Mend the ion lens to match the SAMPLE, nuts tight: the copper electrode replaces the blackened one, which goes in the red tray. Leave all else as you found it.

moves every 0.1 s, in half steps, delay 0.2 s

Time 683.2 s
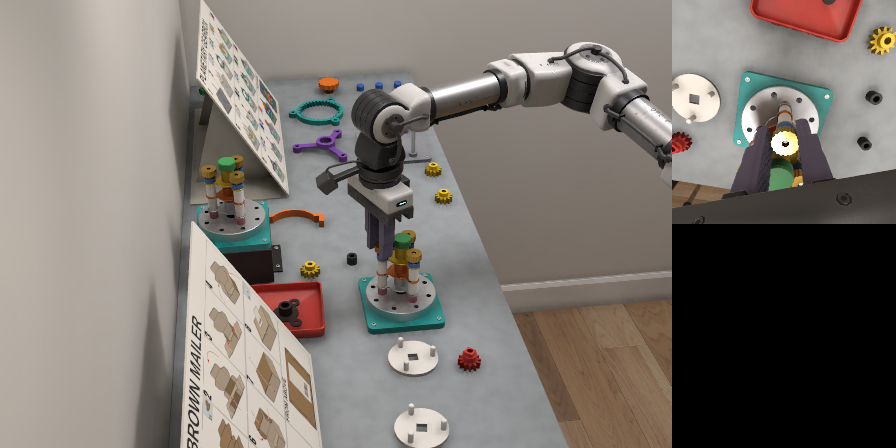C533 R510705547499600500466500594023e594648584

R502500504500618500500
R502500504500612500510
R502500502500574500506
R500500500500524500500
R500500498500460500500
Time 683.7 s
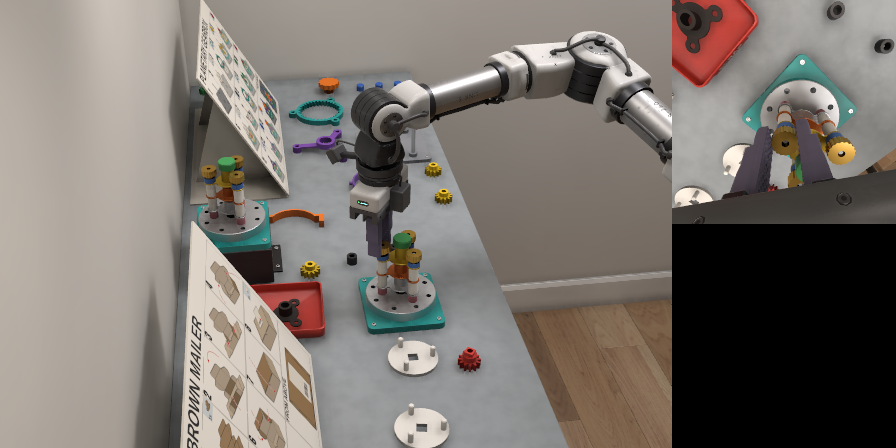C533 R510705548499600500561500580023e595644583

R498500496500412500500
R498500496500386500500
R500500494500380500500
R500500494500380500500
R502500496500380500500
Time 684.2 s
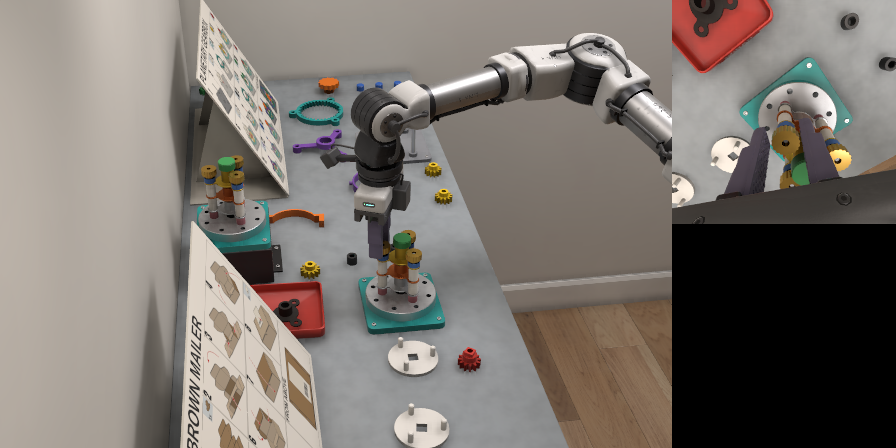C533 R510705548499600500511500599029e594647584

R502502496500380500500
R502500498500388500485
R502500498500426500500
R502500500500478500500
R500500502500542500500
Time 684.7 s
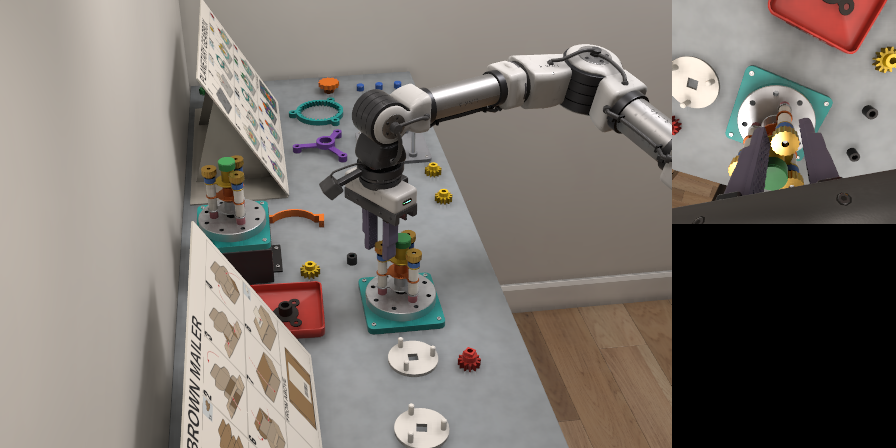C533 R511705547499600500422499562029e593652584

R498500504500590500500
R498500504500614500500
R498500504500618500500e498488496
R500500504500620500500
R500500504500620500500
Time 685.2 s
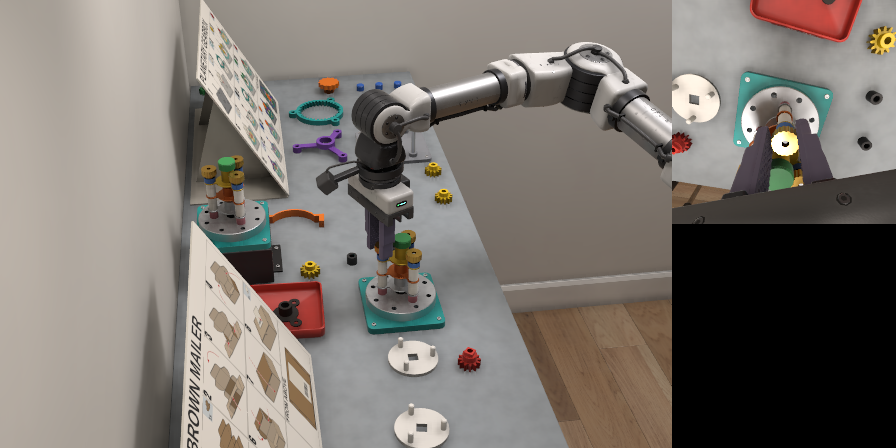C533 R510705547499600500466499594023e594649584

R502500504500620500500
R502500504500612500510
R502500502500574500506
R500500500500524500500
R500500498500460500500
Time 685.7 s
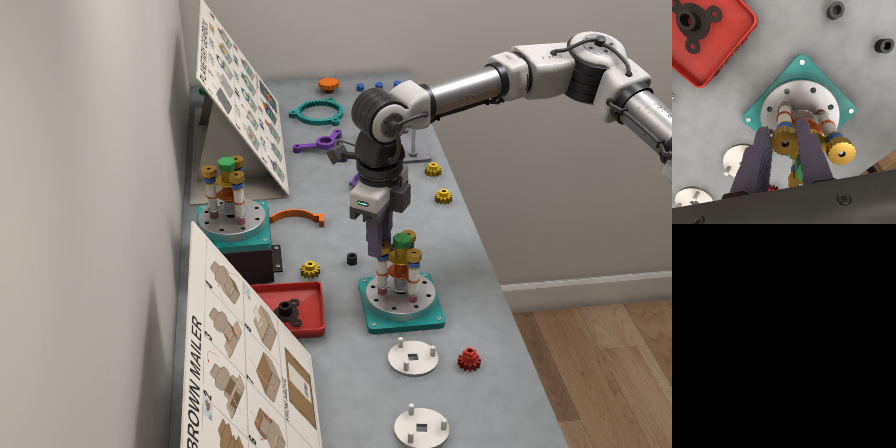C533 R510705548499600500561500579023e595644583

R498500496500410500500
R498500496500384500500
R500500494500380500500
R500500496500380500500
R502500496500380498500
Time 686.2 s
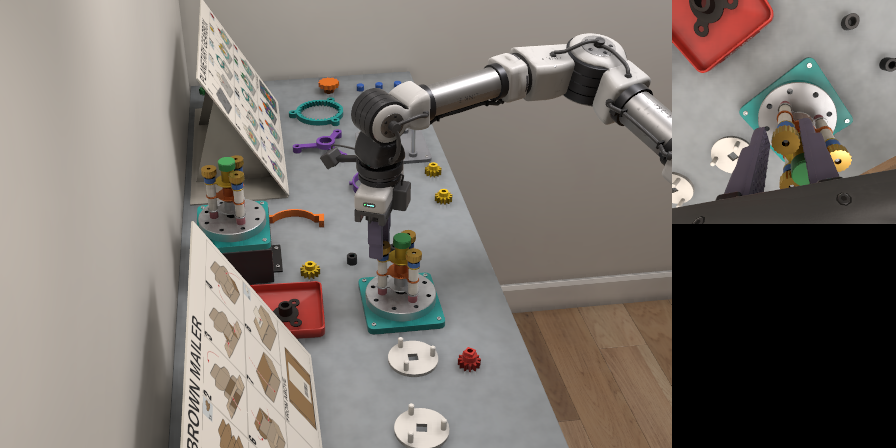C533 R510705548499600500510500599029e594648584

R502500496500380500500
R502500496500388500485
R502500498500428500500
R500500500500478500500
R498500502500542500500
